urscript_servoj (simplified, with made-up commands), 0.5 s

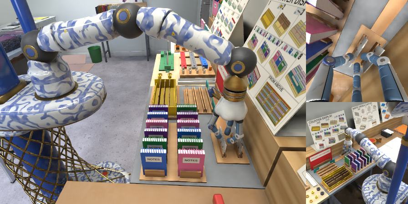R joints 4 72 -29 45 30 69 -24, 678 -156 62, 0 0 -100, 100 -3 0, 22, tips 0 -19 146, 16 9 146, -16 9 147. Torso joints 575. Base. Camera 498 -624 507, -9 83 -55, 100 6 -6
servoj([0.0645, 1.2557, -0.5107, 0.7858, 0.5277, 1.1968, -0.4200])
rq_move(216)
set_thumb([0.000, -0.019, 0.146])
set_index([0.016, 0.009, 0.146])
set_middle([-0.016, 0.009, 0.147])
set_torso([0.575])
set_base([0.000, 0.000, 0.0000])

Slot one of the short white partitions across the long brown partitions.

servoj([0.0647, 1.2658, -0.5068, 0.7911, 0.5289, 1.1812, -0.4218])
rq_move(240)
set_thumb([0.000, -0.012, 0.146])
set_index([0.010, 0.006, 0.147])
set_middle([-0.009, 0.005, 0.146])
set_base([0.000, 0.000, 0.0001])
